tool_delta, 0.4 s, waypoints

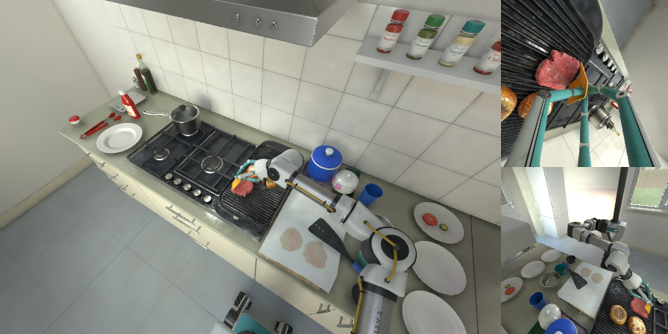R -55 758 542, -65 70 30, -63 -71 29, 3, tips 0 -7 200, 8 4 201, -7 4 200. Base. Camera 1813, 0 79 62, 100 0 0

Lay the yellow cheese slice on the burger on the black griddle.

R501448506500500500497t500501500i499499500m501500500 B500500500
